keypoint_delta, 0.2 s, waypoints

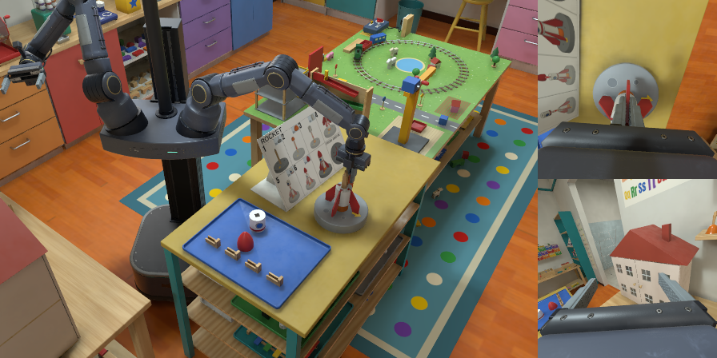R -858 898 1533, 13 7 -99, -99 10 -13, 110. L 300 1176 1378, 0 100 -1, 81 0 -59, 5. Base. Camera 1328, 0 65 76, 100 0 0

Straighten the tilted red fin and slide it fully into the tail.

R500500500 L501513501495499502503499497 B500500500
